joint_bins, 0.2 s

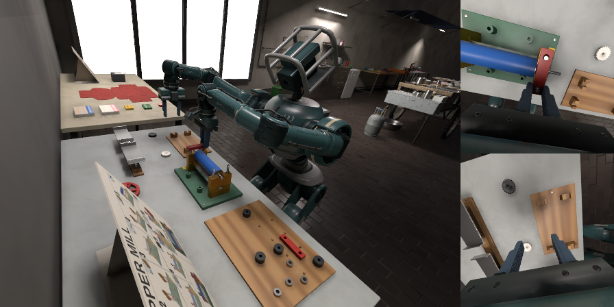R joints 132 66 -115 97 -73 102 -60, 426 -380 160, 0 -1 -100, -100 1 0, 55. L joints 105 -4 -85 80 104 -96 85, 394 -107 122, 0 0 -100, 0 -100 0, 19. Torso joints 266. Base. Camera 790 593 522, -53 -70 -48, -82 56 11

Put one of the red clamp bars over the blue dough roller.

128 128 128 128 128 128 128 128 128 127 128 129 128 128 130 0 128 128 128 128
